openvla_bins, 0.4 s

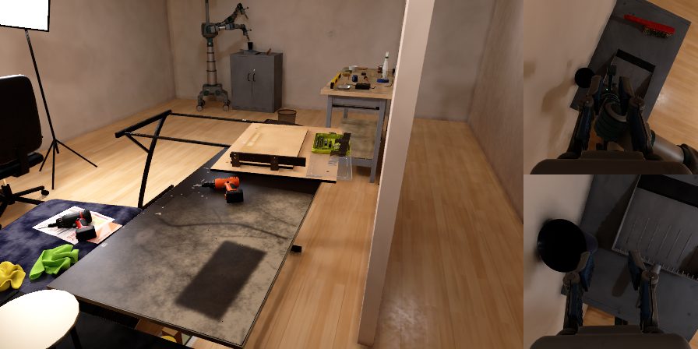R -210 -2199 5835, 41 77 49, 4 52 -85, 45. L -226 -2482 5687, 57 74 36, 4 42 -91, 21. Base. Camera 654, 0 -91 -42

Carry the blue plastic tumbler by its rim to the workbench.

130 122 163 128 128 128 119 128 128 129 128 128 128 56 128 128 128
